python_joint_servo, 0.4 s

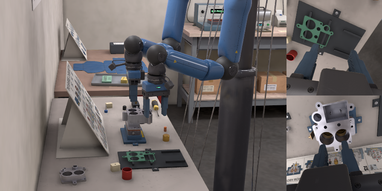R joints -33 8 100 0 -109 -129, 416 5 177, -1 0 -100, 30 95 0, 29. L joints 0 -1 112 0 -110 -95, 419 216 178, 0 0 -100, -100 9 0, 60. Torso joints 845. Base. Camera 1160 1648 746, -41 -86 -30, -90 43 2
right.servo_j([-0.577, 0.147, 1.744, 0.007, -1.895, -2.257])
right.gripper.move(0.029)
left.servo_j([0.001, -0.022, 1.949, 0.001, -1.928, -1.659])
left.gripper.move(0.060)
torso.move(0.845)
base.move(0.000, 0.000, 0.000)

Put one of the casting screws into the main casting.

right.servo_j([-0.577, 0.150, 1.749, 0.007, -1.904, -2.257])
